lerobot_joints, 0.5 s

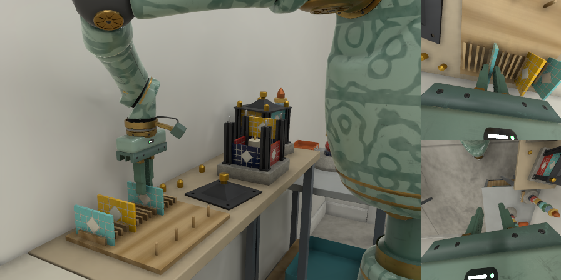R joints 106 74 -83 119 -125 131 -129, 361 -347 372, 1 0 -100, 78 62 1, 34. L joints 84 69 -117 102 -119 66 -132, 377 399 66, 0 -1 -100, -47 88 0, 12. Torso joints 451. Base. Camera -383 701 379, 82 -51 -25, -53 -85 0
{"right_j1.pos": 105.8, "right_j2.pos": 73.6, "right_j3.pos": -83.5, "right_j4.pos": 119.3, "right_j5.pos": -125.4, "right_j6.pos": 131.0, "right_j7.pos": -128.9, "right_grip.pos": 31, "left_j1.pos": 84.2, "left_j2.pos": 68.5, "left_j3.pos": -117.2, "left_j4.pos": 101.8, "left_j5.pos": -119.5, "left_j6.pos": 66.1, "left_j7.pos": -132.3, "left_grip.pos": 11, "t1.pos": 451.2, "forward.pos": 0.0, "left.pos": 0.0, "turn_left.pos": 0.0}

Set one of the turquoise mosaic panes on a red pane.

{"right_j1.pos": 105.8, "right_j2.pos": 73.6, "right_j3.pos": -83.5, "right_j4.pos": 119.3, "right_j5.pos": -125.4, "right_j6.pos": 131.0, "right_j7.pos": -128.9, "right_grip.pos": 31, "left_j1.pos": 85.9, "left_j2.pos": 69.5, "left_j3.pos": -117.0, "left_j4.pos": 103.3, "left_j5.pos": -119.6, "left_j6.pos": 68.3, "left_j7.pos": -133.1, "left_grip.pos": 0, "t1.pos": 451.2, "forward.pos": 0.0, "left.pos": 0.1, "turn_left.pos": 0.0}
